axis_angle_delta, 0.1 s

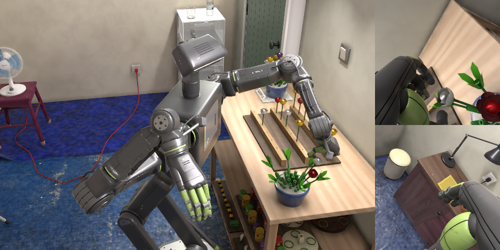R 201 -460 433, -1 0 -100, 82 -57 0, 96, tips 15 -12 123, 21 106 124, 4 106 125, -13 107 122, -28 104 102. L 498 146 219, -36 27 -89, -83 -53 18, 29, tips 16 -16 107, 16 -77 108, 6 -43 74, -10 -40 66, -21 -39 59. Base. Camera 472 -1177 1149, -31 79 -53, 93 36 -2

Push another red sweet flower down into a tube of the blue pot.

right position: 0.0 0.0 0.0; thumb: 0.0 0.0 0.0
left position: -0.2 5.4 0.3; rotation: -0.72 -0.25 -0.65 3.8; thumb: -0.1 0.0 0.0; index: 0.0 0.0 0.0; middle: 0.0 0.0 0.0; ring: 0.0 0.0 0.0; little: 0.0 0.0 0.0
base: 0.0 0.0 0.0
